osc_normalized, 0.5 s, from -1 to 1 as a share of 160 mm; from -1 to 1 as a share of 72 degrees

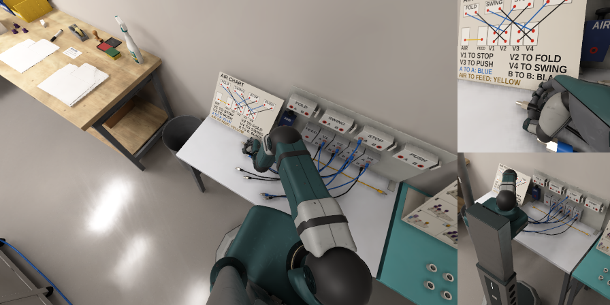R 508 393 847, 6 69 -73, 100 -8 0, 3, tips 18 34 106, 22 58 107, 6 45 71. Base. Camera -7 204 1846, 38 22 -90, 50 -86 0

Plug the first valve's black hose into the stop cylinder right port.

[0.003, 0.005, 0.017, 0.094, -0.007, -0.044, 1.00, 0.004, 0.010, -0.008, 0.001, -0.006, -0.003, -0.001, 0.006, -0.008, 0.000, 0.000, 0.000]
